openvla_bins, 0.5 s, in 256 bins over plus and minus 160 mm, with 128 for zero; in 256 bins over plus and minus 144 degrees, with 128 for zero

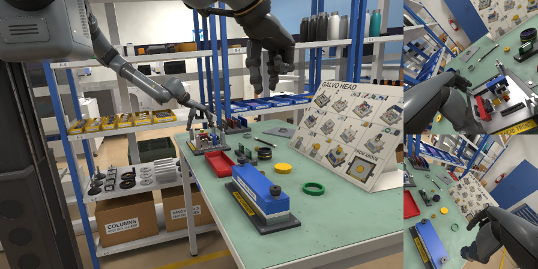R 138 -104 523, 8 96 27, 80 -22 56, 23, tips 17 19 124, 26 73 125, 6 44 75, -13 40 67. L -8 -40 1175, 8 96 27, -93 17 -34, 96, tips 17 13 122, 29 -104 124, 6 -101 126, -13 -40 67. Base. Camera 377, -8 -96 -28

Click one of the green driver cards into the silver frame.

128 128 128 128 128 128 60 128 128 128 128 128 128 128 128 128 128 128 128 135 101 108 127 129 128 210 128 120 130 127 138 129 128 139 128 128 128 128 128 128 128
